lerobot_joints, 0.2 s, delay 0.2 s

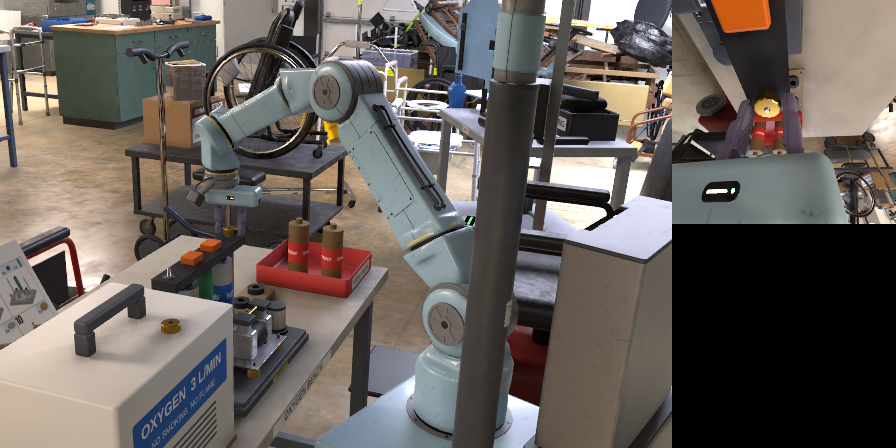R joints 5 37 5 81 -24 73 42, 639 -21 240, -1 0 -100, 88 48 0, 34. Torso joints 501. Base. Camera -419 925 735, 59 -74 -32, -77 -64 4
{"j1.pos": 5.3, "j2.pos": 37.4, "j3.pos": 5.3, "j4.pos": 80.8, "j5.pos": -24.1, "j6.pos": 73.3, "j7.pos": 41.5, "grip.pos": 47, "t1.pos": 500.7, "forward.pos": 0.0, "left.pos": 0.0, "turn_left.pos": 0.0}

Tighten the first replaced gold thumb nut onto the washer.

{"j1.pos": 11.8, "j2.pos": 36.7, "j3.pos": 17.0, "j4.pos": 83.7, "j5.pos": -31.7, "j6.pos": 72.8, "j7.pos": -4.1, "grip.pos": 47, "t1.pos": 500.7, "forward.pos": 0.0, "left.pos": 0.0, "turn_left.pos": 0.0}
